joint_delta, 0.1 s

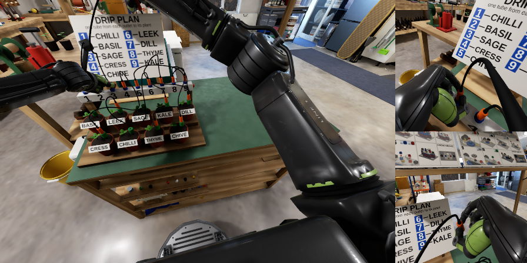R joints 107 -3 -67 57 26 -82 100, 682 46 447, 70 32 -64, 66 -63 41, 2, tips 19 33 107, 20 56 108, 6 45 63, -10 43 56, -22 42 51. L joints 108 42 -111 84 51 -52 130, 705 241 196, 58 -43 -70, -61 -79 -2, 1, tips 19 -34 106, 19 -56 107, 7 -45 64, -10 -43 57, -22 -41 51. Torso joints 373. Base. Camera 101 -15 490, 65 -14 -74, -21 -98 0

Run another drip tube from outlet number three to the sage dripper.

R501500500499500500499498t500508495i501492495m500500500r500499500l501500500 L495497484521433489539499t502481490i505520486m500500499r500500499l500500500 B500500500
